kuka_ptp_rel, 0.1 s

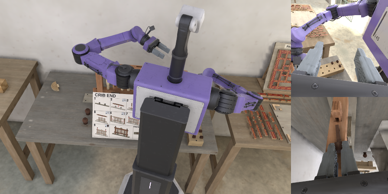R joints 57 42 103 96 -67 -62 -52, 489 -34 194, -2 66 -75, -95 -25 -20, 13. L joints 94 79 95 125 145 72 -94, 355 110 523, -24 -94 -24, -97 25 1, 60. Torso joints 831. Base. Camera -789 -69 1276, 70 16 -69, 29 -95 7

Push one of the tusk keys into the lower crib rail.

R: PTP_REL {A1 0.08, A2 -0.10, A3 -0.11, A4 -0.02, A5 -0.14, A6 0.03, A7 0.03}
R: GRIP(0.0)
L: PTP_REL {A1 -0.02, A2 0.02, A3 -0.01, A4 -0.06, A5 0.00, A6 0.08, A7 -0.09}
